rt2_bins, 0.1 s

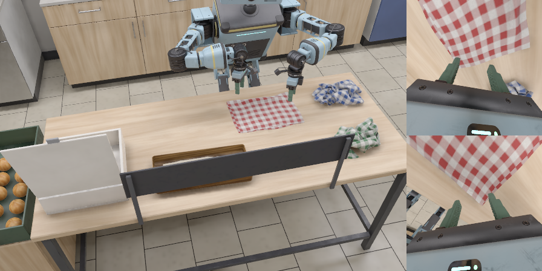R 428 -125 106, 10 0 -100, 82 -57 8, 60. L 555 115 115, 9 -1 -100, -82 56 -8, 60. Base. Camera 1966 -582 1386, -69 11 -71, 19 98 -3

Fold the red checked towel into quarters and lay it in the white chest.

0 128 133 126 129 131 114 117 137 121 126 129 131 115 115 128 128 128
